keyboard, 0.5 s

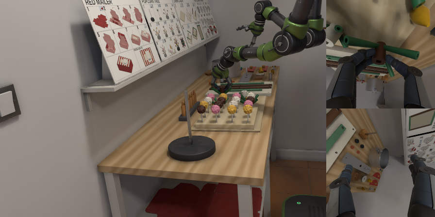R 486 199 1962, -44 52 73, -26 -86 44, 126, tips 0 -75 146, 12 74 147, -12 74 147. L 279 428 1679, 9 89 45, -98 0 20, 20, tips 0 17 143, 12 -19 146, -12 -21 146. Base. Camera 507, -4 29 96, 99 12 0

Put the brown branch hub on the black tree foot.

L> d1 r26 x15
